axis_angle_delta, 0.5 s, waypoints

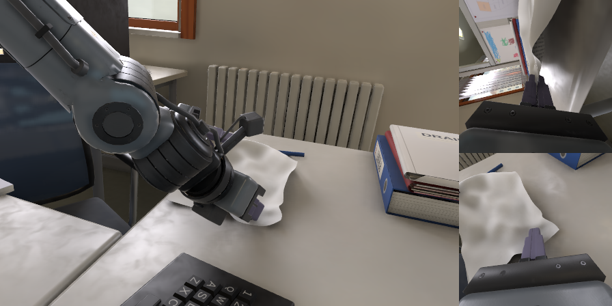R 571 -87 19, 41 65 -64, 84 -53 0, 0. L 488 140 44, 98 7 -19, -20 32 -93, 6. Base. Camera 599 -557 291, -14 92 -36, 98 18 7

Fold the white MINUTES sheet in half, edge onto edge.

right position: -0.2 -0.5 0.4; rotation: -0.86 0.44 -0.26 0.5
left position: 0.0 0.8 -2.6; rotation: -0.98 0.20 0.01 19.2; gripper: 0.0
base: 0.0 0.0 0.0
